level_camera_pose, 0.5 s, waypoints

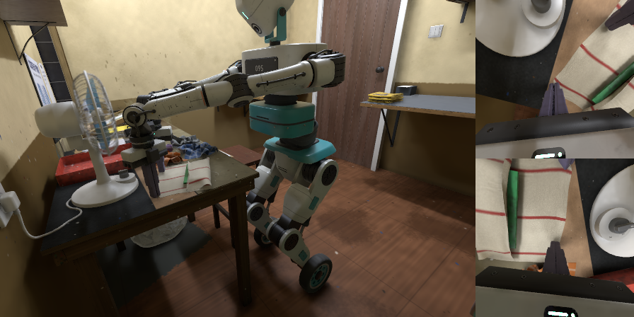R -329 364 826, 0 100 1, -99 1 -16, 0. L -296 371 645, 0 100 0, 53 0 85, 2. Base. Camera 1134, -2 38 93, 100 6 0
R418591457500600501401501484000 L426593411500600500553500585002 B500500500

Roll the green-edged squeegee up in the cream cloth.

R420590457502600501401502483031 L426593411500600500553500585003
